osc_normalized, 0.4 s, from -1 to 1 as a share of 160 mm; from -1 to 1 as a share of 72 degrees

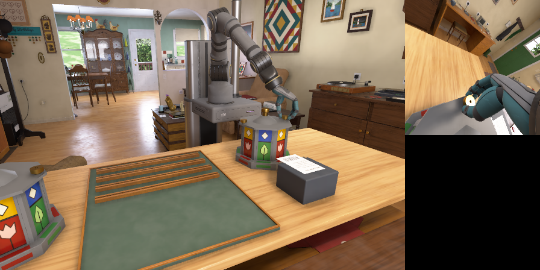R 509 37 163, -2 -3 -100, 73 68 -4, 16, tips 11 24 104, 20 52 105, 5 54 105. Base. Camera 1178 -590 381, -87 38 -32, 40 92 -2

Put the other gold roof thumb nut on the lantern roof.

[0.003, 0.002, -0.009, -0.007, -0.010, -0.377, 0.96, 0.005, -0.008, 0.011, 0.000, 0.000, 0.000, 0.000, 0.000, 0.000, 0.000, 0.000, 0.000]
